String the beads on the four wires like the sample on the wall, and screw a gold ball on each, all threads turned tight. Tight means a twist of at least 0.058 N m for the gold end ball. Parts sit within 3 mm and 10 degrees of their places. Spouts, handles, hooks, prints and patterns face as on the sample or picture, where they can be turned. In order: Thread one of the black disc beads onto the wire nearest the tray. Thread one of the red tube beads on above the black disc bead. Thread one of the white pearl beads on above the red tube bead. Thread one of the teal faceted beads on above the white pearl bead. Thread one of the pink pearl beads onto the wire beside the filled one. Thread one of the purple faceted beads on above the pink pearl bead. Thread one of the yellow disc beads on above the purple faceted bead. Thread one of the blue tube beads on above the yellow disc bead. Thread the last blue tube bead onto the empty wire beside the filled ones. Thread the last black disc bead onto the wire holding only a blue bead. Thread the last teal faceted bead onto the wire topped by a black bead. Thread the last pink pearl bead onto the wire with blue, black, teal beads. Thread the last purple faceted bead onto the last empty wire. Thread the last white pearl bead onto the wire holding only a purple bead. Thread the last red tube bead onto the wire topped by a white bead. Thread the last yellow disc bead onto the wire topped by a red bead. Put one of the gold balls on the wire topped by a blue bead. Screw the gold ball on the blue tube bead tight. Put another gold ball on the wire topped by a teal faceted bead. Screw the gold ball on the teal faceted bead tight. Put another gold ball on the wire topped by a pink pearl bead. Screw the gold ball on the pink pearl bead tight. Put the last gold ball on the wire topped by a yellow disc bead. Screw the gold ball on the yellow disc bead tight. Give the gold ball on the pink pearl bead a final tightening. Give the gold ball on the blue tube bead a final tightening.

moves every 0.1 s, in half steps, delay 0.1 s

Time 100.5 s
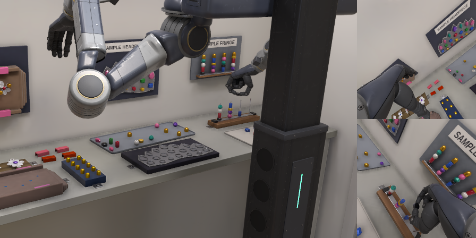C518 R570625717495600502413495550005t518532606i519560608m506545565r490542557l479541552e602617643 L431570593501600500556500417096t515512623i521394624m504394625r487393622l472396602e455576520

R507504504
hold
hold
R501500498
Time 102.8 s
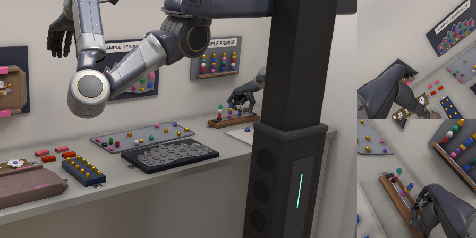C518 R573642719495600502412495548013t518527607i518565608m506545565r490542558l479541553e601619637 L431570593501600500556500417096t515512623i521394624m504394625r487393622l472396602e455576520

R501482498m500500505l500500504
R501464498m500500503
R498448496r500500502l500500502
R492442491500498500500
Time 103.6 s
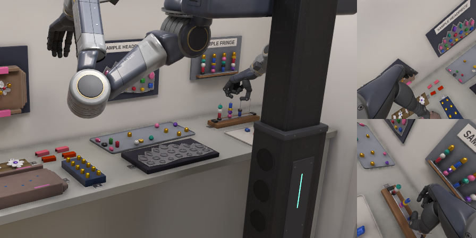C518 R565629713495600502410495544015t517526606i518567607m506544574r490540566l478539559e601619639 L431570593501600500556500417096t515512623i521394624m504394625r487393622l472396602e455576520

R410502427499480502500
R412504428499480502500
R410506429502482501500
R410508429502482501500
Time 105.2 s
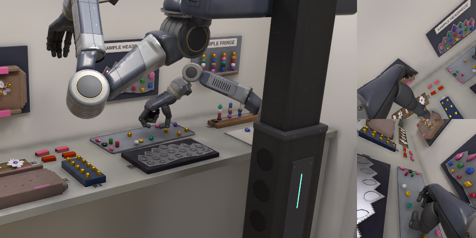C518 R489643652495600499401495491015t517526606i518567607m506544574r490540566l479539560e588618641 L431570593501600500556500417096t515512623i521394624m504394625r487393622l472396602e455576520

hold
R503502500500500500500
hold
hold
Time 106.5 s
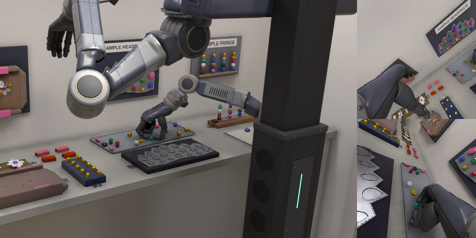C518 R487651651495600499401495489008t518530607i518563608m506544574r490540566l479539560e589618639 L431570593501600500556500417096t515512623i521394624m504394625r487393622l472396602e455576520

Rt500502500
Rt500499499i500499499
Rt500502498i500498498m500500498r500501498l500500498
Rm500500497r500500497
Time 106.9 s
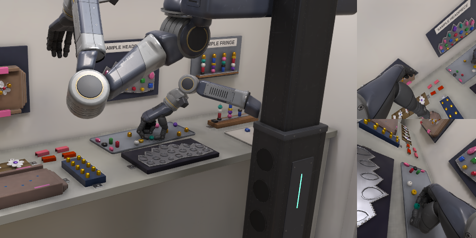C518 R487652651495600499401495490007t517530606i518561608m506544574r490540566l479539559e589618639 L431570593501600500556500417096t515512623i521394624m504394625r487393622l472396602e455576520

R503496500t501504499i501496499m500500497l501500497
R504480501m500500497r500500497
R510460506m500500497r500500497l501501497
R532444524502506501500t500503499m500500497
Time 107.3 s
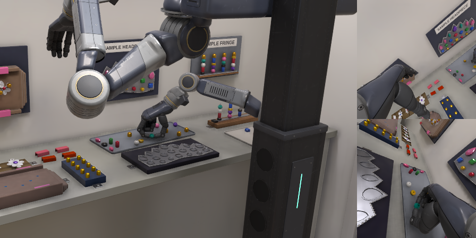C518 R488649652495600499401495489005t518532606i519560608m506544570r490540562l479539556e589618640 L431570593501600500556500417096t515512623i521394624m504394625r487393622l472396602e455576520

R556436542500510500500i500496498m500500497r500500497l500500498
R576444556500512500500m500500497l500500498
R586454565500514500500
R591464566498516499500m500501498r500501498l500501499
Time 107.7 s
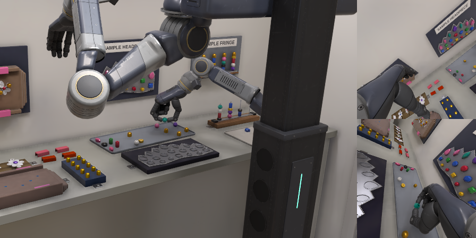C518 R501636662494600500400494498005t518532606i518560608m506544566r490540559l479540554e592619637 L431570593501600500556500417096t515512623i521394624m504394625r487393622l472396602e455576520

R592470568498516499500
R592476570500516500500
R592478570500516500500
R594480572501514498500r499502499l500501499
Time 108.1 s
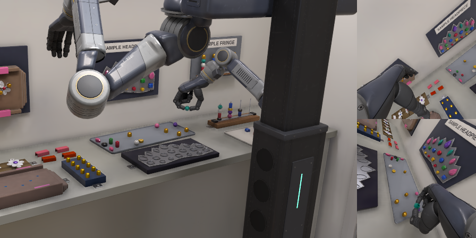C518 R520630678494600500401494510005t518532606i518560608m506545565r490541558l479541553e597620632 L431570593501600500556500417096t515512623i521394624m504394625r487393622l472396602e455576520

R594484572501514498500
R594486572498516499500
R594488572498516499500
R594490572500516500500
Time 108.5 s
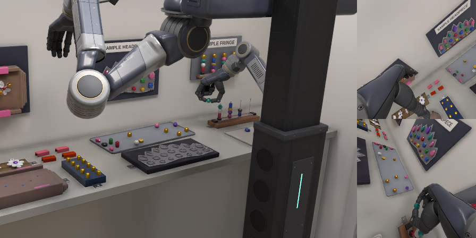C518 R541627694494600501403494522005t518532606i518560608m506545565r490542557l478542552e598620634 L431570593501600500556500417096t515512623i521394624m504394625r487393622l472396602e455576520

R592492570500516500500
R592494570501516498500e521490537
R591496566501516498500
R577500557500514500500
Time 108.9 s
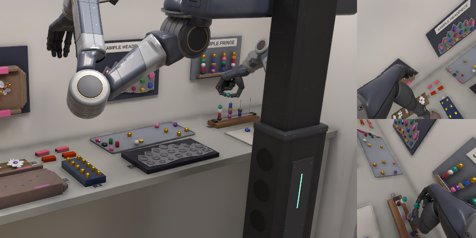C518 R561625710495600502406494534005t518532606i518560608m506545565r490542557l478542552e601618641 L431570593501600500556500417096t515512623i521394624m504394625r487393622l472396602e455576520

R559504545500510500500
R538506527500506500500
R521504512501504498500
R507502504501502498500
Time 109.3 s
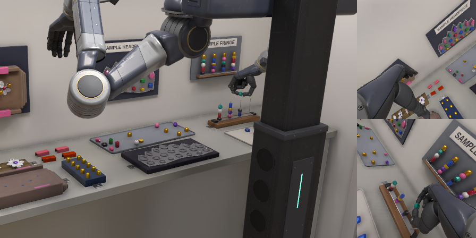C518 R572626719494600502409494540005t518532606i518560608m506545565r490542557l478542552e604616646 L431570593501600500556500417096t515512623i521394624m504394625r487393622l472396602e455576520

hold
hold
hold
hold
R501510498
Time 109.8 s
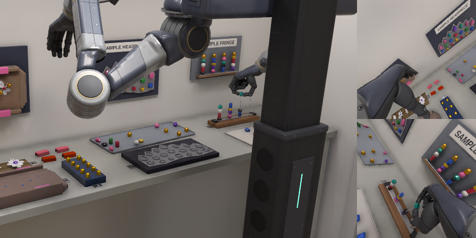C518 R573626719495600502409494540005t518532606i518560608m506545565r490542557l478542552e604616646 L431570593501600500556500417096t515512623i521394624m504394625r487393622l472396602e455576520

R503520497
R503522497
R501524498
R501530498
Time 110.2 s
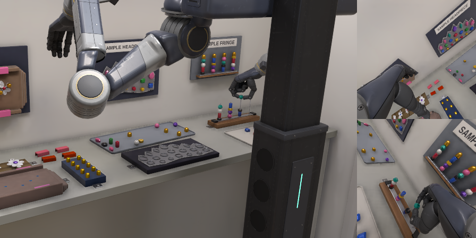C518 R573630719495600502409495540005t518532606i518560608m506545565r490542557l478542552e604617644 L431570593501600500556500417096t515512623i521394624m504394625r487393622l472396602e455576520

R501536498
R501534498
R501528498t500502499
R501516498t500501500i500499500
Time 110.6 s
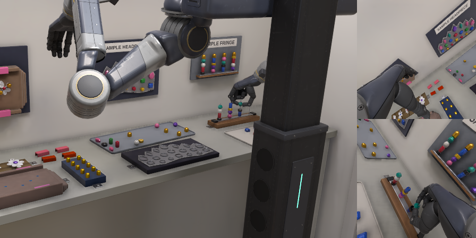C518 R573637719495600502409495540005t518532606i518560608m506545565r490542557l478542552e603618641 L431570593501600500556500417096t515512623i521394624m504394625r487393622l472396602e455576520

R501506498t500499500i500501500
Rt500497500i500502500
Rt500496500i500503499
Rt500495500i500504500
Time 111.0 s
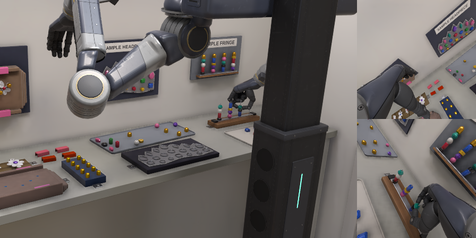C518 R573640719495600502409494540007t518531607i518562608m506545565r490542557l478542552e602618640 L431570593501600500556500417096t515512623i521394624m504394625r487393622l472396602e455576520

Ri499506500m500499504r500500503l500500502
Ri499504500m500499507r500500504l501498505
R503496500m500499507r500500504
R503480500t499500500m500500505r500498506l500499502
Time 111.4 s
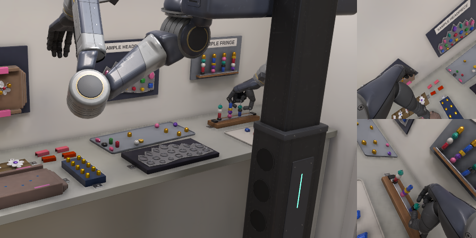C518 R572640719495600502409494540014t518526607i517567608m506544568r490542559l478541554e602618640 L431570593501600500556500417096t515512623i521394624m504394625r487393622l472396602e455576520

R500462500m500500503r500498504l500500502
R491454495500506500500r500498503l500500502
R478454489497512500500r500500502
R451466477496526502500m500500501r500500501
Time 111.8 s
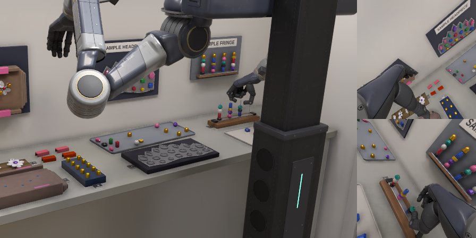C518 R572633719495600503410494542015t517526607i517568608m506543573r490540565l478540557e603618642 L431570593501600500556500417096t515512623i521394624m504394625r487393622l472396602e455576520

R426482466495540503500l500500501
R413492460493548505500
R409496459495550506500
R407502458496550505500
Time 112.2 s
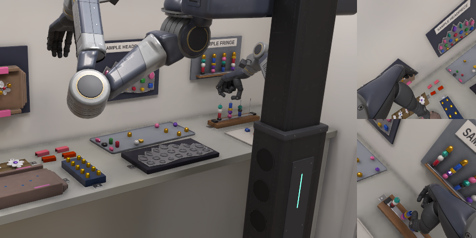C518 R557628712493600500424495565015t517526607i517568608m506543574r490540566l478540559e599620635 L431570593501600500556500417096t515512623i521394624m504394625r487393622l472396602e455576520

R407504458496550505500l501499501
R409506459496550507500
R410510461498552509500
R410514461498552509500
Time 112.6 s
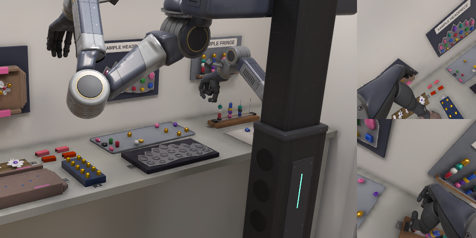C518 R535629703490599500454495589015t517526607i517568608m506543574r490540566l479539560e597621630 L431570593501600500556500417096t515512623i521394624m504394625r487393622l472396602e455576520

R410514461498550509500
R410518461499550507500
R410522461499550507500e440480559
R412528462499550507500
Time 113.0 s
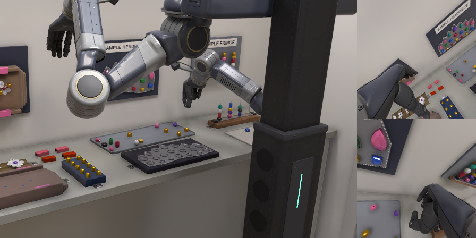C518 R514632694485599504491494599015t517526607i517568608m506543574r490540566l479539560e590619637 L431570593501600500556500417096t515512623i521394624m504394625r487393622l472396602e455576520

R416534463499548507500
R431538467501540508500
R450540476500530506500
R475534486500516503500
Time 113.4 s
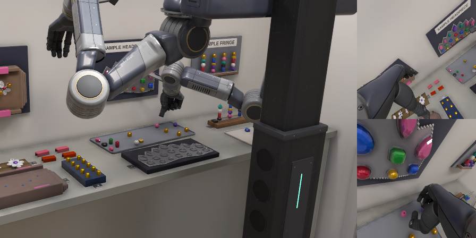C518 R495640686482598510526494596015t517526607i517568608m506543574r490540566l479539560e573613645 L431570593501600500556500417096t515512623i521394624m504394625r487393622l472396602e455576520

R494522495500506503500
R501510498
hold
hold
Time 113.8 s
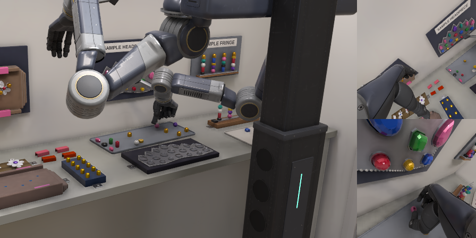C518 R492645684482598512534494594015t517526607i517568608m506543574r490540566l479539560e569612645 L431570593501600500556500417096t515512623i521394624m504394625r487393622l472396602e455576520

hold
hold
hold
R503510503
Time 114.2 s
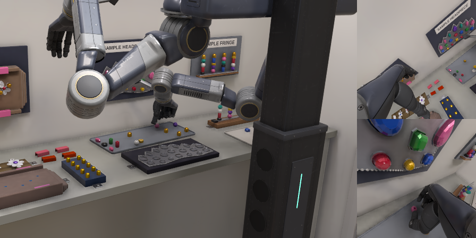C518 R492645684482598512533495594015t517526607i517568608m506543574r490540566l479539560e569612645 L431570593501600500556500417096t515512623i521394624m504394625r487393622l472396602e455576520

R503522503
R504526501
R503522500t501504500i501496500
R501514498t501505500i501495500
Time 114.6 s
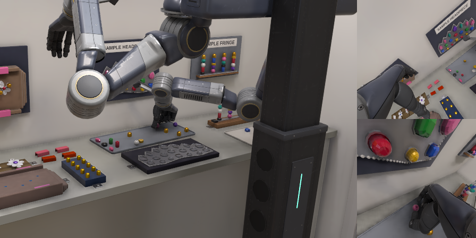C518 R492650684482598512533495594015t517526607i517568608m506543574r490540566l479539560e570612644 L431570593501600500556500417096t515512623i521394624m504394625r487393622l472396602e455576520

R501508498
R503504500t500503500i500495500
Ri500495500
Rt500502500i500495500
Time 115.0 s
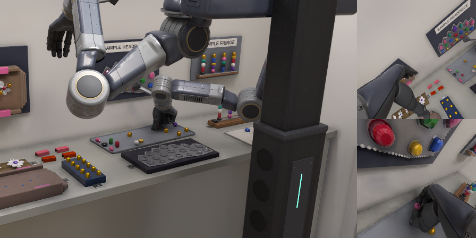C518 R491652684482598512533495594007t518530607i518562608m506543574r490540566l479539560e570613644 L431570593501600500556500417096t515512623i521394624m504394625r487393622l472396602e455576520

Rt500499499i500499499
Rt500501498i501498498m500500498r500500499l500501498
Rt500503498i501498498m500500497r500500497l501500497
R504496498t500504499i500497499m500500497
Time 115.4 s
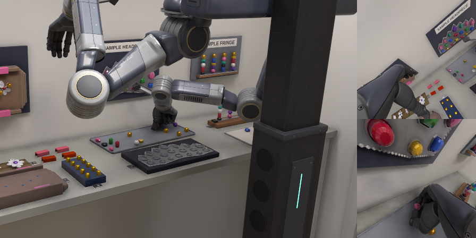C518 R492652684482598512533495594007t518530606i518560607m506543573r490540565l479539559e570613644 L431570593501600500556500417096t515512623i521394624m504394625r487393622l472396602e455576520

R506480500m500500497r500500497l501500497
R510460503500496500500i500496499m500500497r500500497
R535442514500484500500m500500497l500500498
R563434525500472500500i501495498m500500497r500500497l500500498
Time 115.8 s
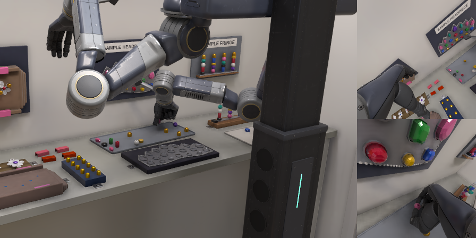C518 R493646685482598511530495595005t518532606i518560608m507543569r490540562l479539556e571613644 L431570593501600500556500417096t515512623i521394624m504394625r487393622l472396602e455576520

R582440533500464500500
R591452538500458500500m500500497r500501498l500501498
R594462540500456500500
R597468540500456500500
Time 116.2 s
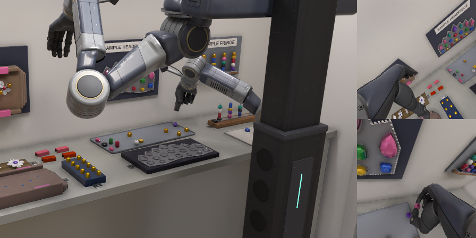C518 R511634693479598505502495600004t518532606i518560608m507544566r490540559l479540553e587618639 L431570593501600500556500417096t515512623i521394624m504394625r487393622l472396602e455576520

R597474540500456500500m500501499r500501499l500501499
R597478540500454500500
R599482541501454498500
R599484541503454500500r500501499
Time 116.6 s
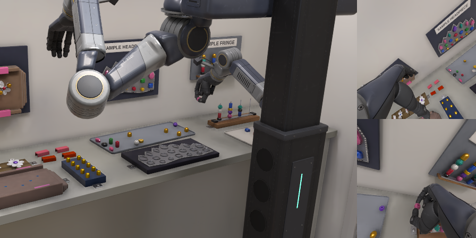C518 R533628702478598497469496595005t518532606i518560608m507544565r490541558l478541552e596621629 L431570593501600500556500417096t515512623i521394624m504394625r487393622l472396602e455576520

R598486539500454500500
R598488539500454500500
R599492541500454500500e521488559
R595494539500454500500
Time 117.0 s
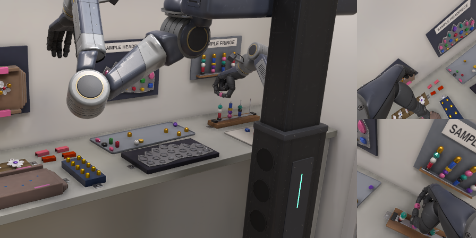C518 R554626711481598491438495579005t518532606i518560608m507544565r490542557l478541552e598620633 L431570593501600500556500417096t515512623i521394624m504394625r487393622l472396602e455576520

R582498533502460501500
R565502526502470501500
R542504515501480498500
R520504507501490498500t500501499
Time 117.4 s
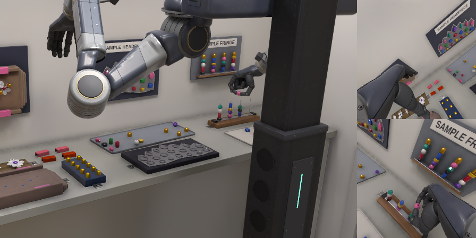C518 R571626718483598486420494559005t518532606i518560608m507544565r490542557l478541552e603617645 L431570593501600500556500417096t515512623i521394624m504394625r487393622l472396602e455576520

R509504502500496500500i501496498
Rt500499500i501497499m500500502r500500501l501500501
Rr500500502l501500502
Rm500499502r500499502
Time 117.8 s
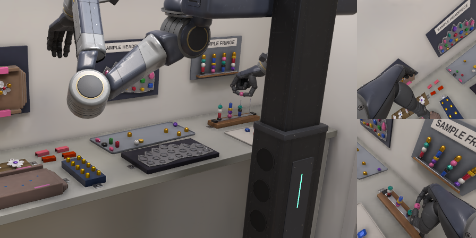C518 R572626718484598486418495557006t518531606i519560608m507544566r490542558l479541553e604616647 L431570593501600500556500417096t515512623i521394624m504394625r487393622l472396602e455576520

Rt500501499l500499502
hold
hold
R500510497
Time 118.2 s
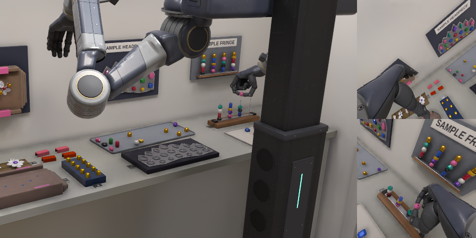C518 R572626718484598486418495557005t518531606i519560608m507544567r490541560l479540555e604616647 L431570593501600500556500417096t515512623i521394624m504394625r487393622l472396602e455576520

R500522497
R500526497
R501524498
R503526500
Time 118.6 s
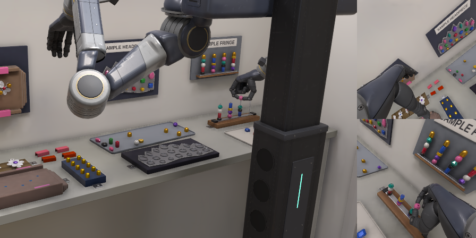C518 R572631718484598486418495557005t518531606i519560608m507544567r490541560l478540555e603617645 L431570593501600500556500417096t515512623i521394624m504394625r487393622l472396602e455576520

R503526500t500501500i500498499m500500501r500500501
R501516498i500499500r500500501
R501506498t500499500i500501500m500500499r500500499
Rt500497500i500502500m500500499r500500499
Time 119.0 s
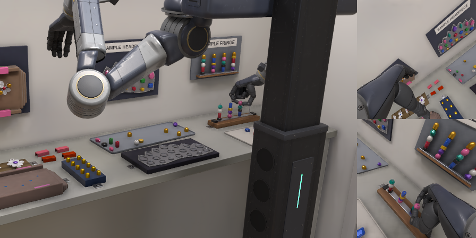C518 R572636718484598486418495557006t518531607i519560608m507544568r490541560l478540555e603617643 L431570593501600500556500417096t515512623i521394624m504394625r487393622l472396602e455576520

Rt500496501i500503500
Rt500495500i500504499
Ri499506500m500500504r500500502l500500502
Rt500499499m500500505r500498503l500499502
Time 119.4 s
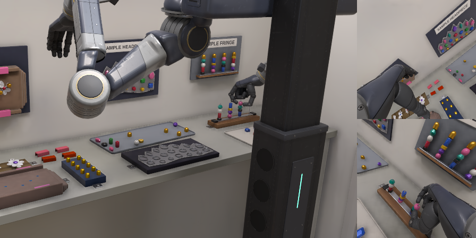C518 R572636718484598486418495557012t518526607i519564608m507544567r490541560l478540555e603617643 L431570593501600500556500417096t515512623i521394624m504394625r487393622l472396602e455576520

Rt499500500i499503500m500500506r500498503l501499503
Rr500499503
hold
R501498498m500500501l500500502
R501494498r500500502
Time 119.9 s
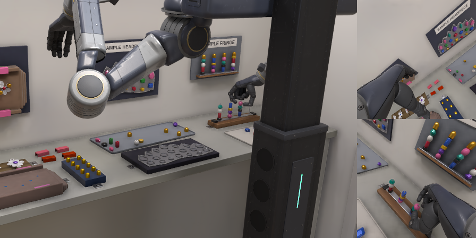C518 R572636718484598486418495557015t517526607i518568608m507543573r491539564l479539558e603617643 L431570593501600500556500417096t515512623i521394624m504394625r487393622l472396602e455576520

R501480498
R497466497r500501501
R470466485503504497500
R440474472504510495500
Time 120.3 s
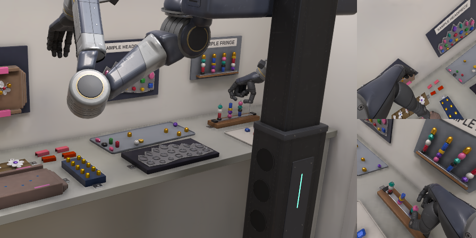C518 R572632718484598486418495557015t517526607i518568608m507543574r491540566l479539560e603617644 L431570593501600500556500417096t515512623i521394624m504394625r487393622l472396602e455576520

R411484459507514495500
R394494452508516494500m500500501
R388504450508518494500
R391510449508518494500
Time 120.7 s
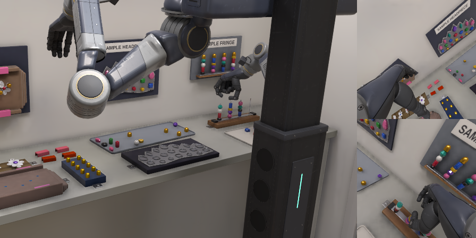C518 R553628710487599492424495564015t517526607i518568608m507543574r491540566l479539560e599619637 L431570593501600500556500417096t515512623i521394624m504394625r487393622l472396602e455576520

R392516451508518494500
R392522451508518494500
R394532452506516492500
R400540454505516494500
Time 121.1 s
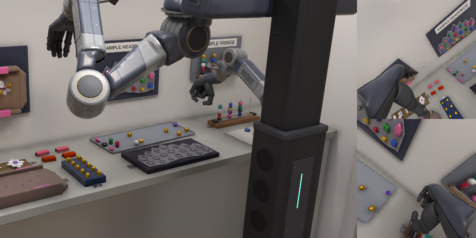C518 R529632699492600499433495574015t517526607i518568608m507543575r491540566l479539560e596620631 L431570593501600500556500417096t515512623i521394624m504394625r487393622l472396602e455576520

R420546464505514497500
R444550473505510497500
R470540485
R491526495500502500500
